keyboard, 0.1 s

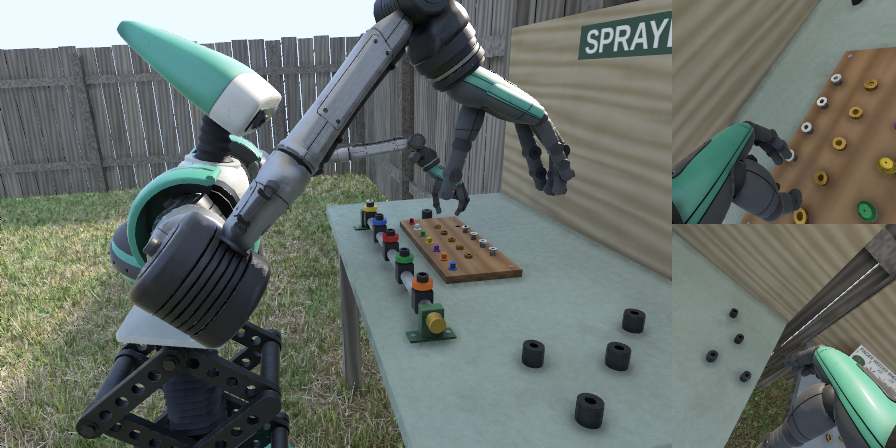R 179 129 516, 1 100 0, 99 -1 11, 96, tips 15 -12 123, 21 106 124, 4 106 125, -13 107 122, -28 104 102. L 316 395 1312, -1 100 0, -93 -1 38, 39, tips 15 -20 124, 24 -73 125, 6 -74 125, -10 -40 66, -21 -39 59. Base. Camera 485, -1 31 95, 100 5 0

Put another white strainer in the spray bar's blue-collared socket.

L> d12 f6 s2 q2
